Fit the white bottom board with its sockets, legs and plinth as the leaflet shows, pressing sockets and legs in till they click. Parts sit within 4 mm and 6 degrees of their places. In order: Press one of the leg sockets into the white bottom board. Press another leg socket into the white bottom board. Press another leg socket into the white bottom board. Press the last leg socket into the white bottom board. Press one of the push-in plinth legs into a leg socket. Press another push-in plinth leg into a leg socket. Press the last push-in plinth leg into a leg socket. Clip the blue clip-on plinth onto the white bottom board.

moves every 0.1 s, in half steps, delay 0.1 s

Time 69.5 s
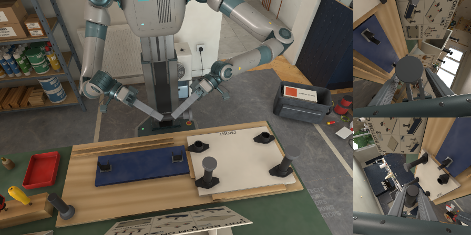C547 R480659397584540463492577564030e383681479 L490659398426538445508423437045e609631484

L499500504500500500460
R498500503 L499500504500500500464
L499500502
R499500502500500500534
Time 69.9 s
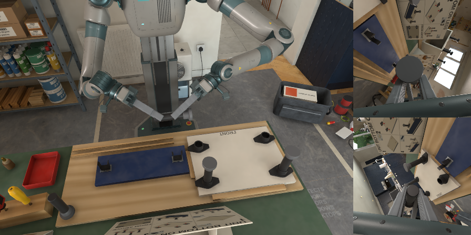C547 R480659397584540463492577564030e383681479 L490659398426538445508423436030e609631484

hold
hold
hold
R496500505 L502500504
R492498504 L506500505
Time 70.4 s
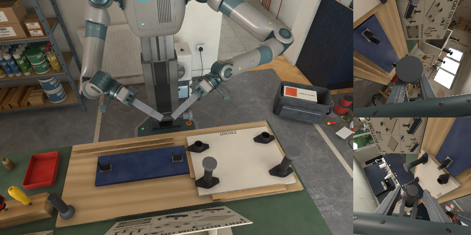C547 R480659397584540463492576564064e383681479 L490659398426538445508423436030e609631484

R480496508499500502500 L521502505500500497500
R463492507496500505500 L540504506499502492500
R443494501493498513500e456480493 L560510509497504483500
R426502486490494520500e442466481 L578516512497506473500
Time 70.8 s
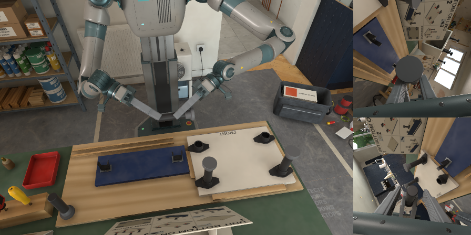C547 R476658398583541462490577563064e378680479 L494660399427540445506423437030e613626486

R418512470488490531500e437454467 L588522514499508464500
R413522457486490537500e438444460 L595526515498510459500
R411528448484490540500e442442458 L598526514497510456500
R411530446482488542500e446442459 L598526514496510455500
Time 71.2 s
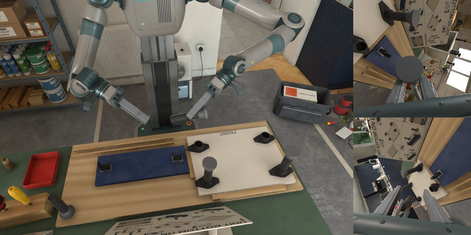C547 R464660394578551463476578558064e370674475 L507663400432551447490422438030e618616489

R411530446481488543500e452442460 L598526514496510455500e523438519
R409528444483488544500e458444462 L598526514497510453500
R409528444483490544500 L599524513497510453500
R411528443484490543500 L600524515497510453500
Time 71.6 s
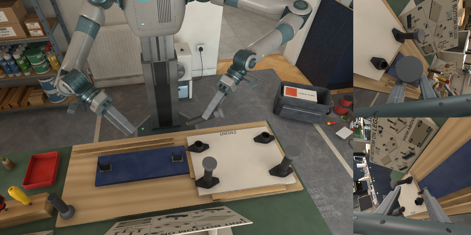C547 R450665384566565462454575547064e362665469 L524667402445565449466426442030e623605493

R411528443482490542500 L601524514496510455500
R409528442481490543500 L601524514496510455500
R409526444481488543500 L601524514497510456500
R408526443481490543500 L602522512496510455500
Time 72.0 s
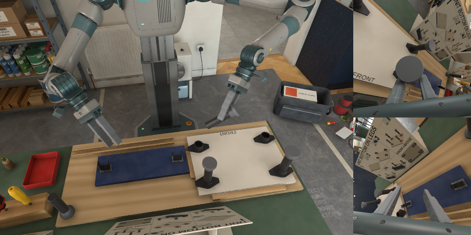C547 R435669374551575459433565536064e356656464 L541671404461577450445436446030e626600497

R409524442482490542500 L601520511496510455500
R409524442482490542500e487470483 L602520512496508455500
R409524442483490544500e491472486 L601520511496508455500e509484519
R409524442483488544500e492474487 L602520512496508455500
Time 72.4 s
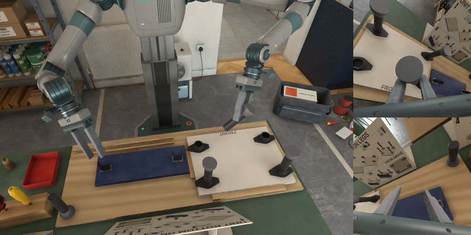C547 R419674364535581453417550525064e352650461 L559675406479584450427452452030e628597501

R409522442481488543500 L602518512496510455500
R409522442481490543500 L602518512496510455500
R411522443481490543500 L601516511496510455500
R411520443482490542500 L601516511496510455500
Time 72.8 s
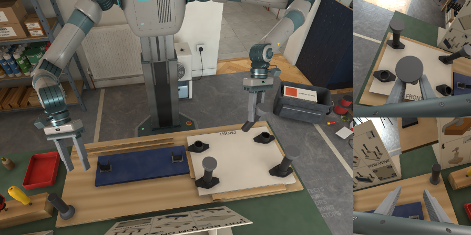C547 R402678352515583446404526514064e350644459 L578678408500585448413474458030e630596506

R417516447482490539500 L593516511496508458500
R428516456485492534500 L579514510497506463500
R446512466488494526500 L560510509497504473500
R465506477493496517500 L538506505497504483500
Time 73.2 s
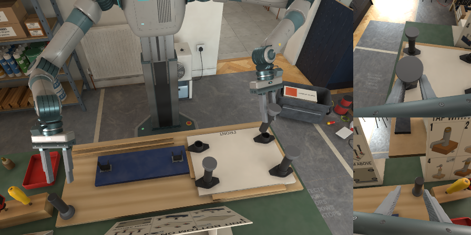C547 R389681343500579439400505507064e349642458 L593681409517582446407495463030e631597509

R481504489 L522502504
hold
R496502502499500502500 L500500503500500497500
L499500502
